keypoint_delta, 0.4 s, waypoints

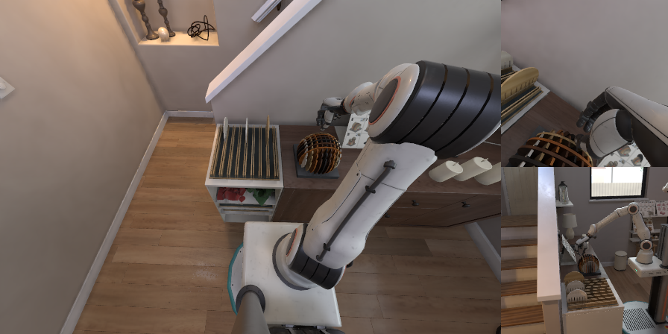R 363 599 640, 0 100 4, 3 -4 100, 13, tips 21 49 176, 33 83 178, 9 83 178, -14 58 93, -31 55 84. Base. Camera 811, 0 84 54, 100 0 0

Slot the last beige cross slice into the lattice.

R463470516504501505490501495t500501500i500500500m500500500r500499501l500500500 B500500500
